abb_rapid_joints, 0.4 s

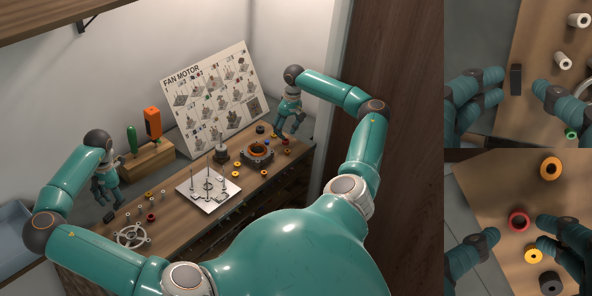R joints 99 88 -67 78 99 -91 -71, 556 -453 62, 0 3 -100, 8 100 3, 33, tips 0 -25 146, 12 24 146, -12 24 146. L joints 116 66 -77 89 -83 91 -109, 577 214 77, 3 2 -100, -93 -37 -3, 25, tips 0 22 145, 12 -20 147, -12 -20 147. Torso joints 369. Base. Camera -371 440 1046, 64 -42 -64, -56 -83 -1
T_ROB_R: MoveAbsJ [99.1,87.5,-67.1,78.0,99.2,-90.5,-70.6], vmax, fine, tool0;
T_ROB_R: g_MoveTo 32.6;
T_ROB_R: Set_thumb [0.0,-25.4,145.6];
T_ROB_R: Set_index [11.5,24.3,146.4];
T_ROB_R: Set_middle [-11.5,24.3,146.4];
T_ROB_L: MoveAbsJ [115.7,65.8,-76.7,88.9,-82.8,90.7,-109.2], vmax, fine, tool0;
T_ROB_L: g_MoveTo 25.2;
T_ROB_L: Set_thumb [0.0,21.8,145.4];
T_ROB_L: Set_index [11.5,-20.5,146.6];
T_ROB_L: Set_middle [-11.5,-20.5,146.6];
Set_torso [368.9];
Set_base [0.0,0.0,0.0];

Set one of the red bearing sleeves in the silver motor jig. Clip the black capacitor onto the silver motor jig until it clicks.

T_ROB_R: MoveAbsJ [99.0,87.1,-67.2,77.2,99.2,-90.6,-70.6], vmax, fine, tool0;
T_ROB_R: g_MoveTo 32.8;
T_ROB_R: Set_thumb [0.0,-25.7,145.7];
T_ROB_R: Set_index [11.5,24.3,147.1];
T_ROB_R: Set_middle [-11.5,24.3,147.1];
T_ROB_L: MoveAbsJ [114.5,67.4,-76.7,88.6,-83.3,89.6,-109.2], vmax, fine, tool0;
T_ROB_L: g_MoveTo 26.1;
T_ROB_L: Set_thumb [0.0,22.6,145.4];
T_ROB_L: Set_index [11.5,-20.8,146.7];
T_ROB_L: Set_middle [-11.5,-20.8,146.7];
